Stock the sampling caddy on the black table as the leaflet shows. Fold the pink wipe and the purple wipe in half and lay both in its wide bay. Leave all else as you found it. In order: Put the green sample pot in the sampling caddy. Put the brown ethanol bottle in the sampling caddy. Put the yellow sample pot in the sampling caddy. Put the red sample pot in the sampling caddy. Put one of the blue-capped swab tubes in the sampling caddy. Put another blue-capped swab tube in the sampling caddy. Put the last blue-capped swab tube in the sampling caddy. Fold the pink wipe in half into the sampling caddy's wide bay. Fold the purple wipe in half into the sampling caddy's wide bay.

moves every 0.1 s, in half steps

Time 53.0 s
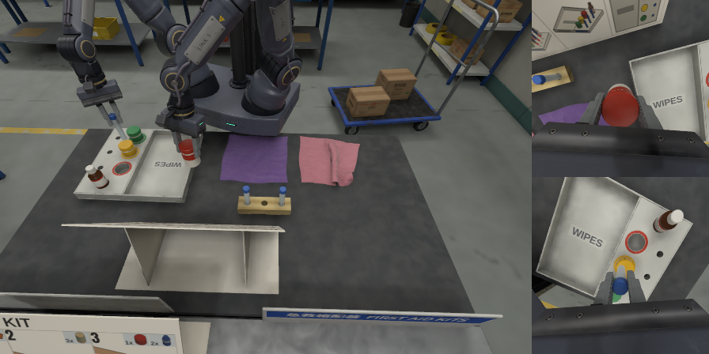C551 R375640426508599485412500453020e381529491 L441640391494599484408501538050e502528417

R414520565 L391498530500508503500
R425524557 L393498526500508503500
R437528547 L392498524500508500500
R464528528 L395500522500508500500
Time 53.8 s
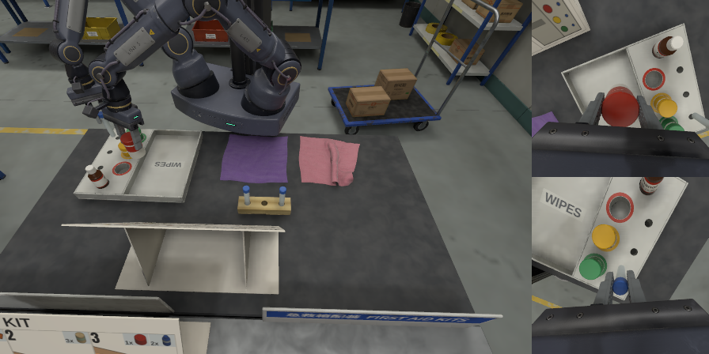C551 R358648438508599485412500453020e376531494 L394642401492599485412501548050e468543418

L398526522500508500500
L404540520500508503500
L412554518500506503500e429584507
L437566514498504501500
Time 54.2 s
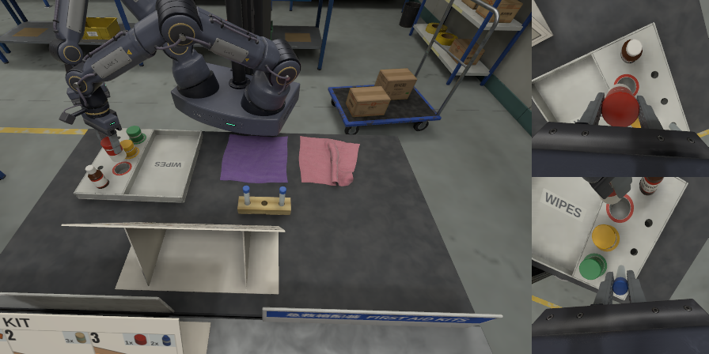C551 R358648438508599485412500453020e376531494 L374652406492599485415501552050e451559421

L465568507
L487554503500502503500
L498534501
L503514500
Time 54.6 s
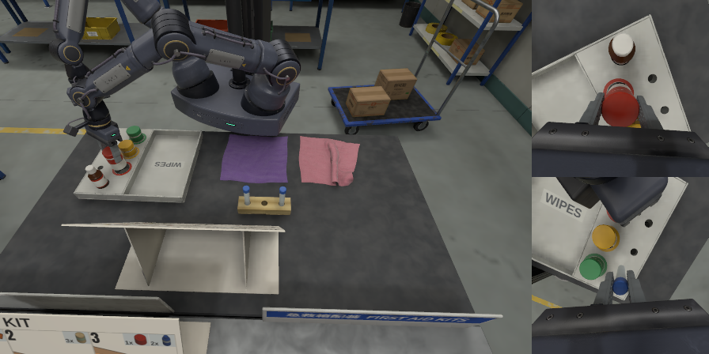C551 R358648438508599485412500453020e376531494 L371663406491598485415500553050e446568421

L503502500
hold
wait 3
R504498499 L506498498
hold
